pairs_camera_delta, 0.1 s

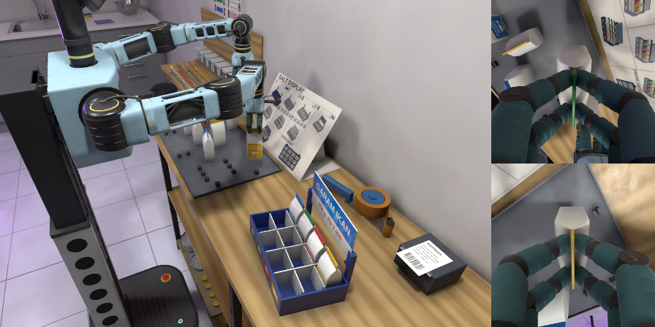R 33 -125 1213, 1 82 57, -8 57 -81, 0, tips 18 -7 130, 19 6 130, -19 6 130, -19 -7 130. L -9 -302 1280, 1 82 57, 100 -2 1, 0, tips 19 7 130, 19 -5 131, -19 -6 130, -19 7 130. Base. Camera 768, -1 -82 -57

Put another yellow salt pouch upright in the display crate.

R: position x=+12 y=-8 z=-42 rotation rx=+0.0 ry=+7.0 rz=+4.9 thumb thumb_x=+0 thumb_y=+23 thumb_z=-15 index index_x=+0 index_y=-33 index_z=-26 middle middle_x=+0 middle_y=-34 middle_z=-25 ring ring_x=+0 ring_y=+33 ring_z=-24 | L: position x=+0 y=-1 z=-1 thumb thumb_x=+0 thumb_y=-23 thumb_z=-14 index index_x=+0 index_y=+35 index_z=-27 middle middle_x=+0 middle_y=+33 middle_z=-26 ring ring_x=+0 ring_y=-34 ring_z=-26 | base forward=+0 left=+0 turn_left=+0.0
